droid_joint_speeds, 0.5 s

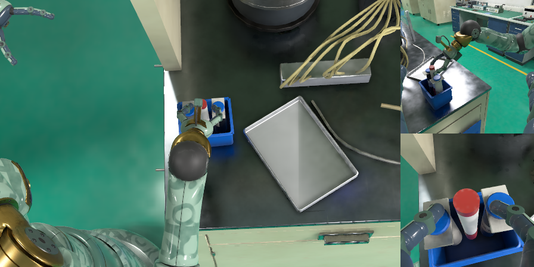R joints 17 35 -21 117 -135 61 -92, 431 -112 128, 64 49 -59, 60 -80 0, 33, tips 0 -22 96, 0 21 97. L joints 13 23 21 129 -67 90 -129, 287 130 300, 13 -99 -7, -99 -12 -7, 83, tips 0 50 96, 0 -49 97. Torso joints 538. Camera 131 -513 1260, 21 30 -93, 68 -72 -8

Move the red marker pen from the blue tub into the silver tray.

[0.00, 0.00, 0.00, 0.00, 0.00, 0.00, 0.00, 0.79, 0.000, 0.017, 0.000, 0.000, -0.017, 0.000, 0.00, 0.00, 0.00, 0.00, 0.00, 0.00, 0.00, 0.00, 0.000, 0.000, 0.000, 0.000, 0.000, 0.000, 0.000]
